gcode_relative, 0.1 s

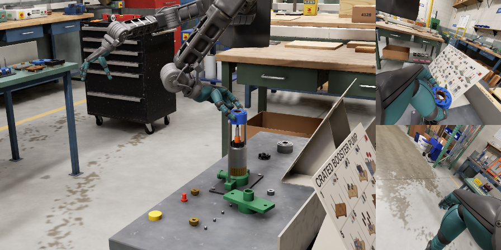R 612 -174 208, 0 0 -100, 100 0 0, 96, tips 15 -12 123, 21 106 124, 4 106 125, -13 107 122. L 88 556 236, -64 38 -67, 51 86 -1, 33, tips 15 -15 124, 15 -81 125, 6 -45 63, -10 -43 56. Base. Camera 277 2028 663, -3 -95 -30, -100 4 -2

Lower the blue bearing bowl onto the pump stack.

T2 G91 G1 X0.0 Y0.3 Z-5.7 A0.0 B0.0 C0.0 S18.0
